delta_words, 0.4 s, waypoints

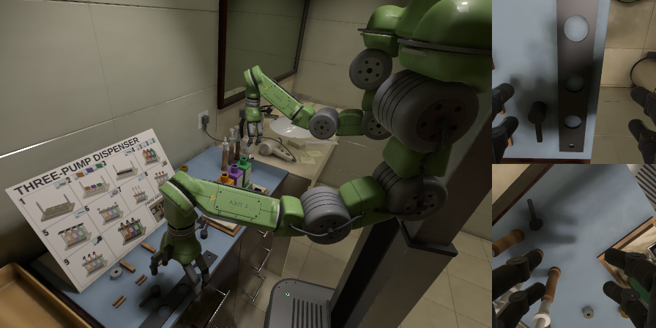R 52 467 964, 0 100 0, 39 0 -92, 60, tips 18 -38 146, 18 38 146, -18 38 146, -18 -38 147. L -120 582 378, -6 99 -11, 88 0 -48, 113, tips 19 63 147, 18 -66 147, -18 -66 147, -18 66 147. Base. Camera 650, 4 52 85, 100 -8 0

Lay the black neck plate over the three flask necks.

R right 0 open 1t500500500i500500500m500500500r500499500 L right 1 down 3 away 1 tipaway 2 tipright 1 close 24t500492500i500518500m500518500r500481500 B500500500
